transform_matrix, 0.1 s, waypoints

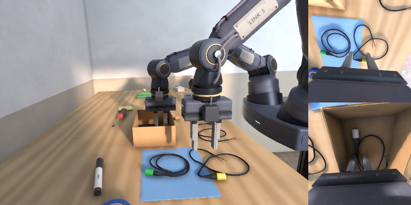R 580 154 22, 0 0 -100, 99 10 0, 20. L 457 377 66, 0 0 -100, -99 -12 0, 40. Camera 543 812 289, 9 -97 -25, -100 -8 -4
right matrix: -0.104 0.995 0.000 0.580 0.995 0.104 0.003 0.154 0.003 0.000 -1.000 0.022; gripper: 0.020
left matrix: 0.118 -0.993 -0.001 0.457 -0.993 -0.118 -0.004 0.377 0.004 0.001 -1.000 0.066; gripper: 0.040

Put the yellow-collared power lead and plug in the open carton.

right matrix: -0.105 0.994 0.003 0.581 0.994 0.105 0.006 0.154 0.006 0.004 -1.000 0.057
left matrix: 0.118 -0.993 0.000 0.456 -0.993 -0.118 -0.003 0.379 0.003 0.001 -1.000 0.038
